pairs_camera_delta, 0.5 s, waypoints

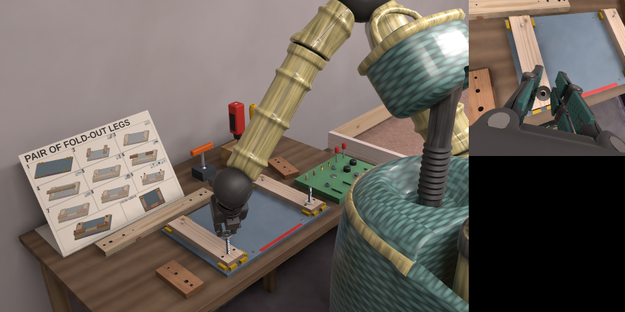R -23 173 1291, -9 46 88, 97 -15 18, 24. Camera 862, -5 -89 -46

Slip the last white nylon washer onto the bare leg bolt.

position x=+1 y=+15 z=+8 grip=-6
